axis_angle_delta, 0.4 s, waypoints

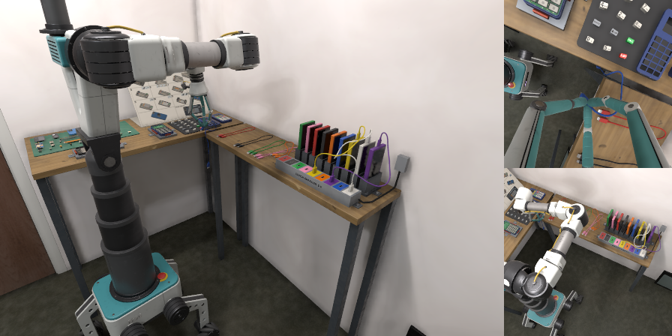R 487 172 917, 10 3 -99, 98 -18 10, 1, tips 0 -8 199, 4 3 199, -6 3 200. Base. Camera -181 -922 1358, 58 66 -47, 75 -66 0

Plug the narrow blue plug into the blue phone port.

gripper: 0.0; thumb: 0.0 0.5 -0.2; index: -0.7 -0.5 -0.3; middle: 0.9 -0.5 -0.4
base: 0.0 0.0 0.0
